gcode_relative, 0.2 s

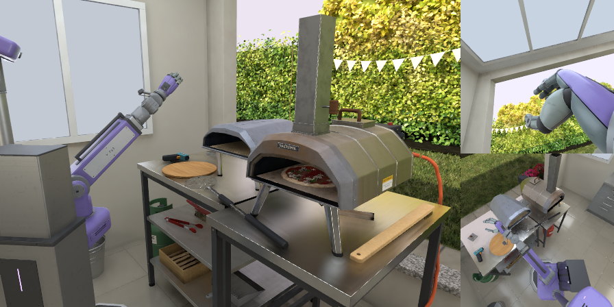R 507 -322 517, 99 -6 9, -11 -56 82, 44, tips 15 18 122, 21 77 123, 4 77 123, -12 79 120, -28 79 107. Camera -1055 -758 503, 97 8 -23, 8 -100 0

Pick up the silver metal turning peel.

G91 G1 X-14.7 Y-21.0 Z-19.3 A-3.9 B7.1 C-1.9 S44.5
